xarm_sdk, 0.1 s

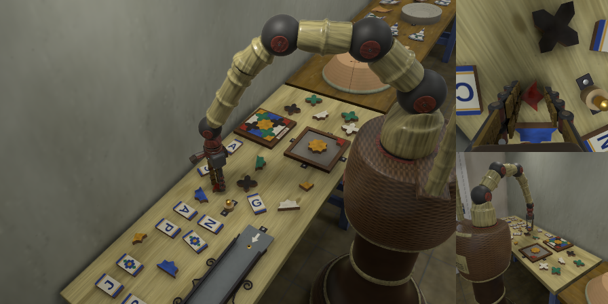R 663 51 871, -1 0 -100, -68 73 1, 39. Base. Camera 252 1015 1963, 26 -70 -67, -96 -28 -8
arm.set_servo_cartesian([663.3, 51.4, 870.7, 179.7, -0.5, -137.2])
arm.set_gripper_position(254)
base.move(0.0, 0.0, 0.0)

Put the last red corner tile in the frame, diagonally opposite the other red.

arm.set_servo_cartesian([663.8, 51.6, 874.9, 179.7, -0.5, -137.2])
arm.set_gripper_position(223)
